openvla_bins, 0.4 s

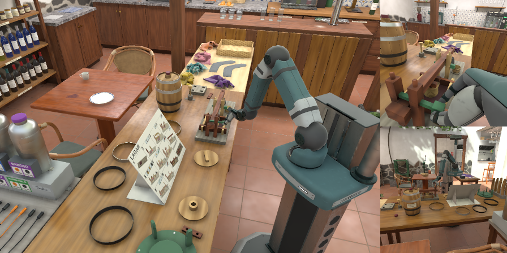R 203 -26 1625, -57 57 59, 26 -56 79, 6, tips 16 31 124, 16 59 126, 7 44 66. Base. Camera 1049, 0 -82 -57

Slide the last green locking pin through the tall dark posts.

121 127 130 126 127 129 0 128 128 128 128 128 128 128 128 128 128 128 128
